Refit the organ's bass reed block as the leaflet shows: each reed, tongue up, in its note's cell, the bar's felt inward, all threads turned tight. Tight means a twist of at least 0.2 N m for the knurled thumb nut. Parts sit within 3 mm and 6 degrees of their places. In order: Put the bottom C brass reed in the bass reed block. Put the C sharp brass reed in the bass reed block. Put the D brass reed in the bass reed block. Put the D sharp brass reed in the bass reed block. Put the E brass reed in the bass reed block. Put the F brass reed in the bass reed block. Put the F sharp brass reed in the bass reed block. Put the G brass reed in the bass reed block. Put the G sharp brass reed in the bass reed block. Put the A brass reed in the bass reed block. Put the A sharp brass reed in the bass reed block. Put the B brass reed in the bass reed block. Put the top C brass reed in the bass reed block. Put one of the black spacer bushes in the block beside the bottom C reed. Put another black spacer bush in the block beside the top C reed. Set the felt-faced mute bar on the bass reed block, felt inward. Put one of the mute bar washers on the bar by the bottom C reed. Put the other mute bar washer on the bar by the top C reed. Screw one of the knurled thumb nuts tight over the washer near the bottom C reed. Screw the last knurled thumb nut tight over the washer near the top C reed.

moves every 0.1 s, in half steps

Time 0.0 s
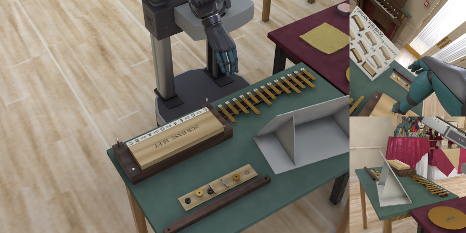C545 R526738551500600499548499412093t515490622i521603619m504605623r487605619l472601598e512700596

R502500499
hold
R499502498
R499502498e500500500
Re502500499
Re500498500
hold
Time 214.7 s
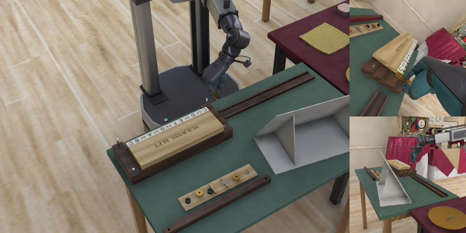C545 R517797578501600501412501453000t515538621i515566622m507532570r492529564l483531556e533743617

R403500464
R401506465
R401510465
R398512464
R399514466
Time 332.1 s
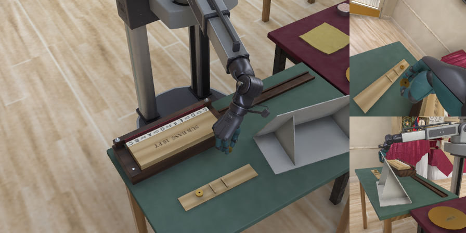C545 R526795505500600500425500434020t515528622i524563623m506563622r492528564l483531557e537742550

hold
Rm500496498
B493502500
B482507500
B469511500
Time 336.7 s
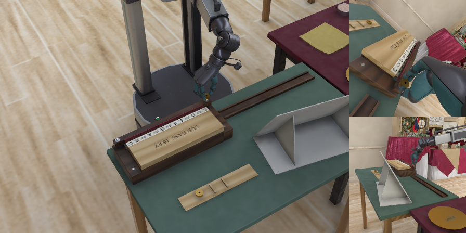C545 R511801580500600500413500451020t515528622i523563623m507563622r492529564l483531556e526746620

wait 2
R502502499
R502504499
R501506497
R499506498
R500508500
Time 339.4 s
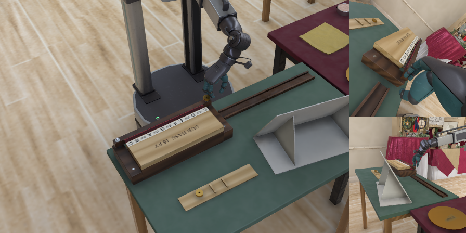C545 R521804585500600500412500452030t515523622i523567621m506569622r491531578l482532570e535749624

R508502471i501505502m500504502
R501502470m500506502
R492502473m501507502
R483502479m501508502
R476502488m501509502
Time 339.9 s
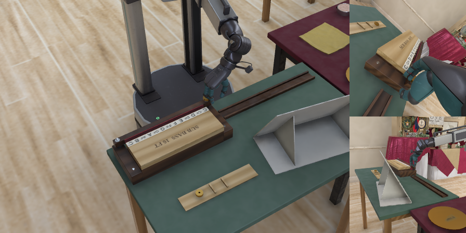C545 R520804577500600500413500451033t515523622i524572623m507569622r491531578l482532570e535749617

R471502498m500510502
R472502511
R476502520m499505501
R480502525
R484500525m499497499
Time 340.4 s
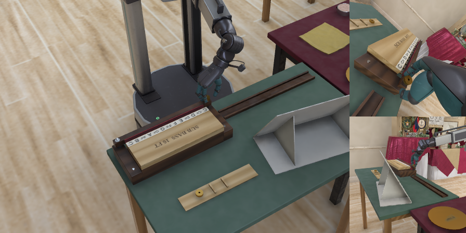C545 R514804581500600500413500451039t515523622i525574623m507579624r491531578l482532570e529749620

R488500526m499495499
R492500529m500495499
R500500528i498493500m500496499
R509500524i497491500
R520500518i498488500
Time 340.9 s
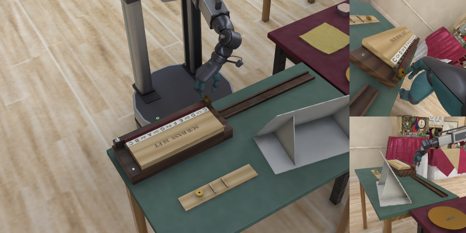C545 R513804588500600500412500452039t515523622i523580623m506573623r491531578l482532570e528749627

R527500509i499486499m500499500
R530500495i500486499
R530500482
R524502474
R518502474i501504500
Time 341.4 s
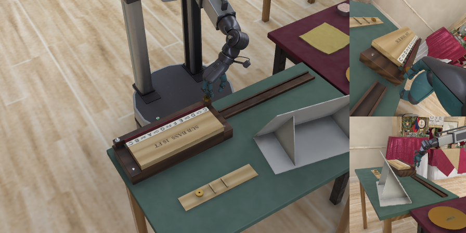C545 R520804586500600500412500452030t515523622i522566622m506571622r491531578l482532570e533749626

R513500473i501506500
R510500470i501506500m501503501
R506502470
R498502471m501507502
R486502475m501508502
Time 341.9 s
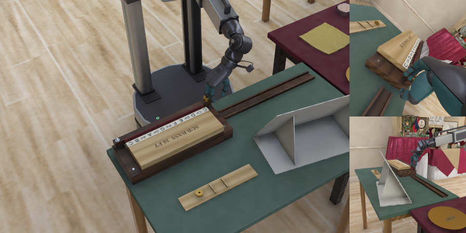C545 R522804579500600500413500451033t515523622i524572622m506569622r491531578l482532570e536749619

R478502483m501508502
R474502495
R472502504m500507501
R476502516
R479500523m498501500
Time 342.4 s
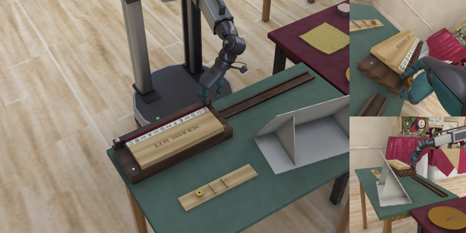C545 R515804579500600500413500451038t515523622i524572622m508580624r491531578l482532570e530749618

R482500526m498497500
R486500525m499495499
R491500527i499498500m499495499
R496500529m500496499
R506500528i498492500
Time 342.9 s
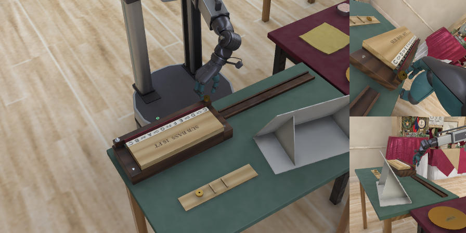C545 R513804586500600500413500451039t515523622i524580623m506574623r491531578l482532570e527749625

R515500522i498489500
R523502510i499487500
R530502501i500486499
R530500489i501488499
R528500477i501492499
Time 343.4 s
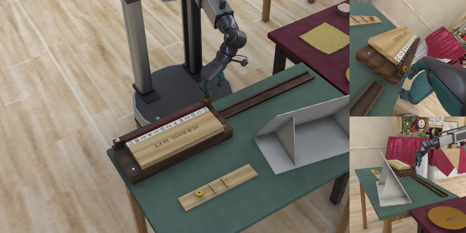C545 R518804588500600500412500452032t514523622i523567623m506573623r491531578l482532570e532749628

R520502473i501501500
R515502473i501506500
R513500472
R508502471i501504500m501504501
R499502470m501506502
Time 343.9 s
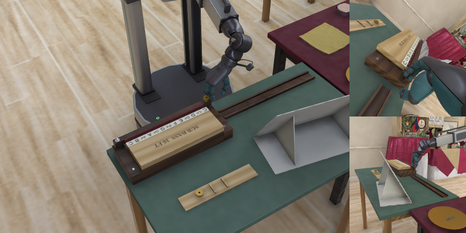C545 R522804581500600500413500452032t515523622i524572622m506568621r491531578l482532570e536749621

R491502471m502507502
R483502479m501508502
R477502490m501509502
R473502502
R472502511
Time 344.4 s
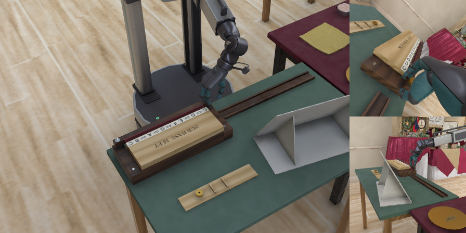C545 R517804578500600500413500451036t515523622i524572623m508577624r491531578l482532570e532749617

R477500519
R483500523m498498500
R486500525m498496500
R487500527m499494499
R492500529i498497500m500495499
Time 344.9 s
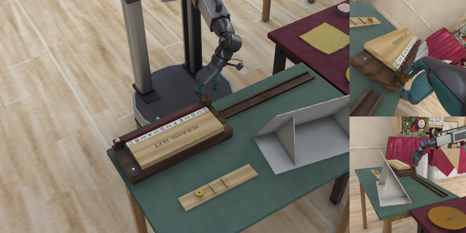C545 R513804583500600500413500451039t515523622i526578623m506576624r491531578l482532570e528749623

R500500528i498494500
Ri498491500
R504500505i498489500
Ri499488499
Ri499488499
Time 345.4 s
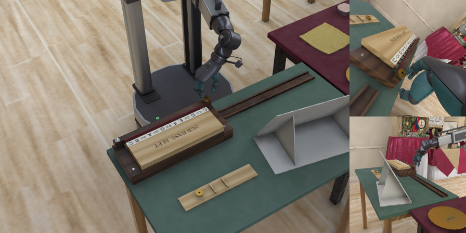C545 R512804587500600500412500452037t515523622i523577623m506573623r491531578l482532570e527749627

Ri500488499
R504502499i500488499
hold
Ri500489498
Ri501490498
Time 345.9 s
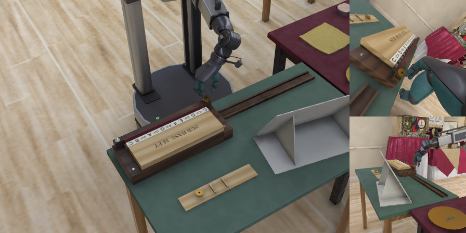C545 R512804588500600500412500452034t514523622i522571623m506573623r491531578l482532570e527749627

hold
R513500499
R522500507i502494499
R527500505
R530500495i502498500
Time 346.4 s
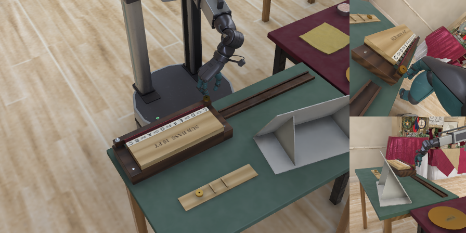C545 R516804589500600500412500452031t515523622i524565622m506573623r491531578l482532570e530749628

R528500483i501501500
R522500479i500506501
R517500477i499506501
R514500475
R513502472i500503500
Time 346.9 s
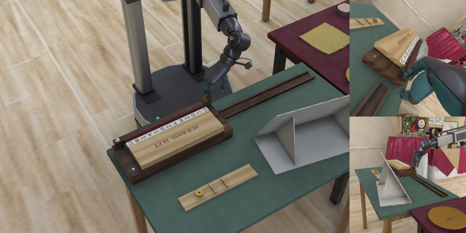C545 R521804584500600500412500452032t515523622i523571623m506569622r491531578l482532570e535749623

R508502469m501504501
R499502470i500501500m501506501
R489502472m501507501
R480502482m500507501
R474502493m500507502
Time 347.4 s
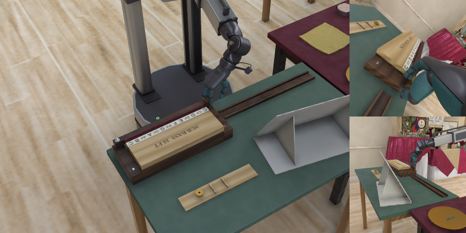C545 R520804577500600500413500451034t515523622i524573623m507572622r491531578l482532570e534749617

R474502504
R473502514
R476500522
R482500526m498498500
R487500527m499496499
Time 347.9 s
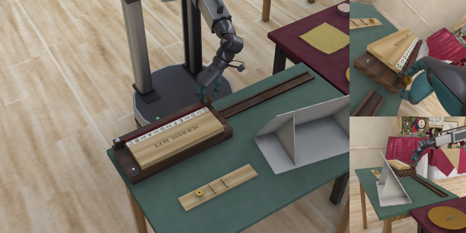C545 R514804582500600500413500451039t515523622i524576623m506578624r491531578l482532570e529749621

R488500526m499495499
R495500527i499495500m500496499
R502500529i498492499
R505500519i498490499
Ri499488499
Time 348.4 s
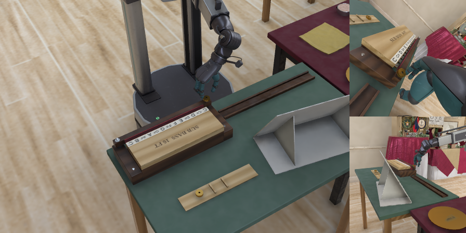C545 R513804588500600500413500451038t514523622i523578623m506573623r491531578l482532570e527749627

R504502500i500488499
Ri500488499
Ri500488499
R506500498
R508500499
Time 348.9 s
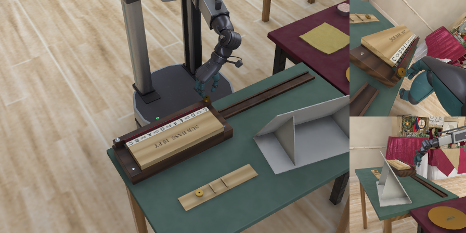C545 R513805588500600500412500452035t514523622i523572623m506573623r491531578l482532570e528749627

R513500501i501492499
R516500503
R515500501i501496499
R515500499i501498500
R515500494i502500500
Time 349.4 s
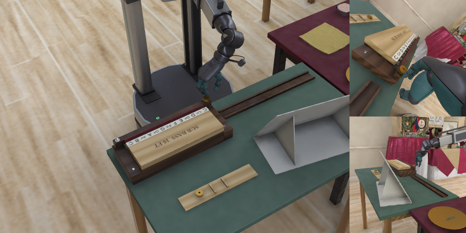C545 R516805589500600500412500452032t515523622i523568623m506573623r491531578l482532570e530749628

R514500492i502501500
R514502492i502502500
R515500490i502503500
R511500489i500504500
R508500488
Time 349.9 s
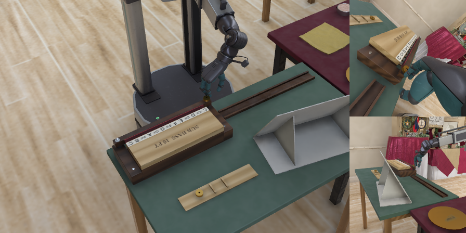C545 R519805588500600500412500452033t515523622i523569622m506573623r491531578l482532570e532749627

R508500486i501504501
R509500484i502505501
R509500484i502506501
R506500487i502506501
R504500488i501506500
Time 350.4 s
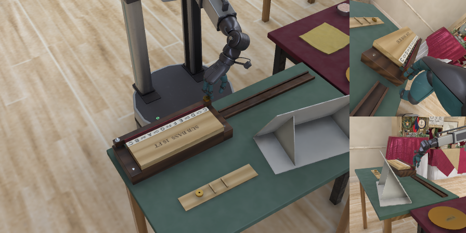C545 R520804585500600500412500452033t515523622i524571623m505570622r491531578l482532570e534749624

R505502485i501505500
R505502485i500504500m501503501
R506502487i499500500m502505501
R505502485i499497500m502507502
R503502484m502508502
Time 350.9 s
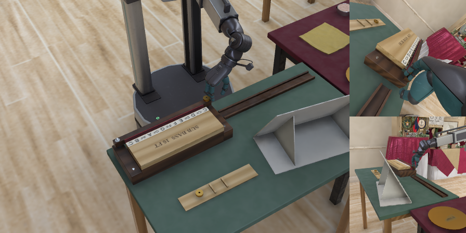C545 R522804582500600500413500452033t515523622i524574623m507569622r491531578l482532570e536749622

R501502487m501508502
R499502487m501509502
R497502486
R495502487m500509502
R493502488
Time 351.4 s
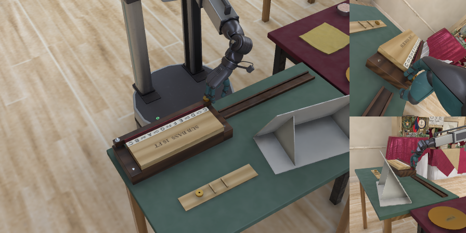C545 R522805579500600500413500451035t515523622i524573623m507572623r491531578l482532570e536750619

R491502488m499508501
R490500491
R489500493m499502500
R488500496m499500500
R489502498m499498500
